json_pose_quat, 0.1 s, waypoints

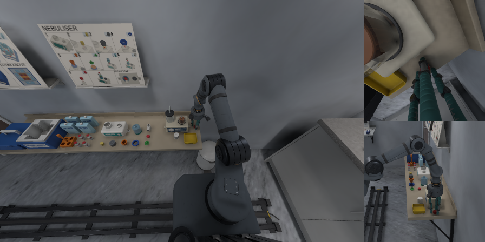R 598 36 18, 0 0 -100, 100 9 0, 39. Camera 15 167 841, 61 -2 -79, -3 -100 0
{"arm": {"position": [0.598, 0.036, 0.018], "rotation": [0.001, -0.675, -0.738, -0.001], "gripper": 0.039}}

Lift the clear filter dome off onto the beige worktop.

{"arm": {"position": [0.598, 0.036, 0.019], "rotation": [-0.001, -0.673, -0.740, -0.002], "gripper": 0.042}}
